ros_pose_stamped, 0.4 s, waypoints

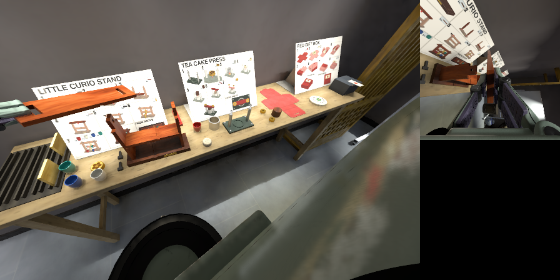R 660 176 1132, 41 -87 -26, -9 -32 94, 12. Base. Camera 221 -43 1328, 54 -36 -76, -55 -83 0
pose: {position: {x: 0.6600, y: 0.1759, z: 1.1317}, orientation: {x: 0.789, y: 0.089, z: 0.197, w: 0.575}}
gripper: {position: 0.0116}
base: {forward: 0.0000, left: 0.0000, turn_left: 0.000}

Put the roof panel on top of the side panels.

pose: {position: {x: 0.6879, y: 0.0960, z: 1.1309}, orientation: {x: 0.782, y: -0.050, z: 0.033, w: 0.620}}
gripper: {position: 0.0004}
